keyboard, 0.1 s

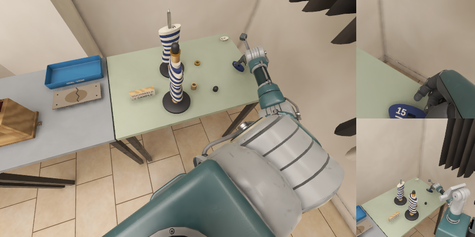R 361 607 674, -26 88 40, 84 0 54, 33, tips 15 14 124, 15 80 125, 7 44 74, -10 41 66, -22 40 59. Base. Head -34 63. Camera 653, 0 89 45, 100 0 0

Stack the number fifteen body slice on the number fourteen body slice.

-
